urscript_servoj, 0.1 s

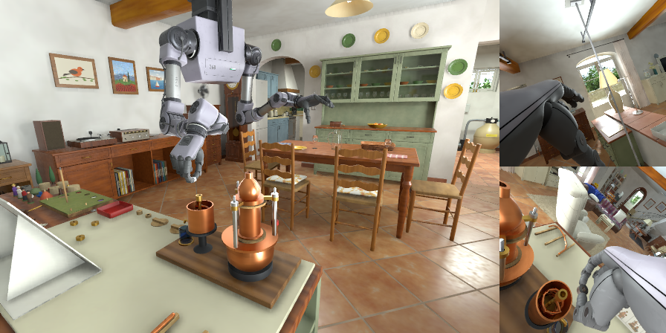R joints 2 11 97 -23 -83 65, 448 -426 250, -1 0 -100, 43 -90 0, 5, tips 15 31 108, 22 59 110, 5 44 64, -12 42 57, -28 40 52. L joints -20 6 135 11 -35 12, 457 249 426, 66 -26 -71, -75 -13 -65, 96, tips 15 12 123, 26 -105 124, 5 -106 125, -16 -106 122, -40 -102 103. Torso joints 706. Base. Camera 1056 -781 467, -69 68 -25, 70 71 -1
servoj([0.0432, 0.1858, 1.6875, -0.3999, -1.4544, 1.1277]) # right
rq_move(241) # right
set_thumb([0.015, 0.031, 0.108]) # right
set_index([0.022, 0.059, 0.110]) # right
set_middle([0.005, 0.044, 0.064]) # right
set_ring([-0.012, 0.042, 0.057]) # right
set_little([-0.028, 0.040, 0.052]) # right
servoj([-0.3493, 0.1001, 2.3519, 0.1961, -0.6039, 0.2031]) # left
rq_move(0) # left
set_thumb([0.015, 0.012, 0.123]) # left
set_index([0.026, -0.105, 0.124]) # left
set_middle([0.005, -0.106, 0.125]) # left
set_ring([-0.016, -0.106, 0.122]) # left
set_little([-0.040, -0.102, 0.103]) # left
set_torso([0.706])
set_base([0.000, 0.000, 0.0000])

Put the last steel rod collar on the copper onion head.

servoj([0.1826, 0.0969, 1.5856, -0.4756, -1.4621, 1.0675]) # right
rq_move(255) # right
set_thumb([0.016, 0.035, 0.107]) # right
set_index([0.022, 0.055, 0.108]) # right
set_little([-0.027, 0.040, 0.052]) # right
servoj([-0.3487, 0.1038, 2.3516, 0.1986, -0.6042, 0.2055]) # left
